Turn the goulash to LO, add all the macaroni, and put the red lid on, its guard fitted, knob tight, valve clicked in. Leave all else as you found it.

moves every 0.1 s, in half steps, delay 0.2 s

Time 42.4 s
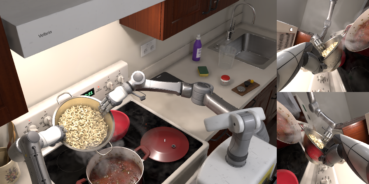C538 R459750535428570501462462416000t517542633i524555635m506555635r489556631e585740557 L415750490496569572418539458000t517457633i525445636m506445636r488442630e442743378

R528484477525500529500t501543474 L528486474529500528500t501457474e512528452
R529482475525500529500t501543475 L528484474529500528500t501457474e514528454
R532480472525500529500t501543475 L529480472528500526500t501457475e515530458
R533478473525500529500t501543475 L533478471528500526500t501457475e517532462
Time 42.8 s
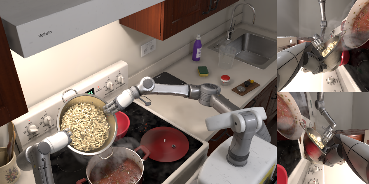C538 R463747531417554511468471410000t517542633i524555635m506555635r489556631e594744559 L419747486485554583412530464000t517457633i525445636m506445636r488442630e445749364

R532476475525500526500t501543475 L533476473526500525500t500457474e517530467
R530480478520500523500t500542475m499485491 L528480477523502522500t500457474e515528476
R523484483516500519500t500542475 L520486483517502517500t500457474e512524486
R512490492t500542475 L512492492509500508500t500458474e506516500
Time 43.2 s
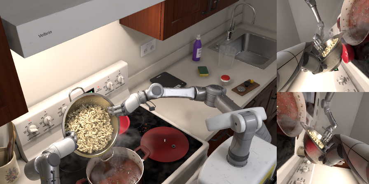C538 R469742525408533520473483405000t517542633i524555635m507555635r489556631e601746560 L424743480476533591407518469000t517457633i525445636m506445636r488442630e449754355

Rt500542475m498486491 Lt500458474e501508508
Rt500542475 Lt500458474
Rt500542475 L504494498t500458475
Rt500542475 Lt500458475
